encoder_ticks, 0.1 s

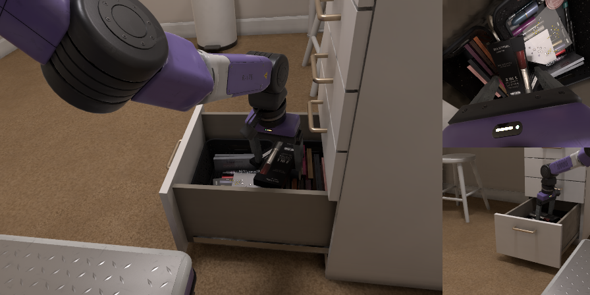R joints -86 -39 90 60 41 -57 -5, 640 -414 200, 15 -10 -98, 30 95 -5, 92. Torso joints 89. Camera 33 -432 731, 76 20 -62, 17 -98 -11
1064,1603,3076,2733,2515,1399,1986,92,89

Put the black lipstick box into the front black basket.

1063,1603,3075,2732,2516,1400,1983,92,89
